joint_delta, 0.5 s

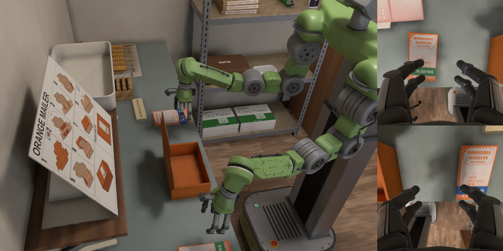R joints 10 6 70 36 53 -138 131, 580 -281 907, 7 1 -100, 2 -100 0, 80, tips 19 -48 147, 18 48 147, -18 48 147, -18 -48 147. L joints 15 0 78 34 45 -119 114, 606 320 921, 28 -1 -96, -4 -100 0, 64, tips 18 40 147, 18 -40 147, -18 -40 146, -18 40 146. Torso joints 665. Base. Camera 848 908 1889, -19 -73 -66, -97 22 3

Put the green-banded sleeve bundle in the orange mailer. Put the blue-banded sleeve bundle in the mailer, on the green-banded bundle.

R531554461471492511466516t500494500i500507500m500508500r500493500 L511578441445494496481519t500509500i500491500m500490500r500509500 B500500500
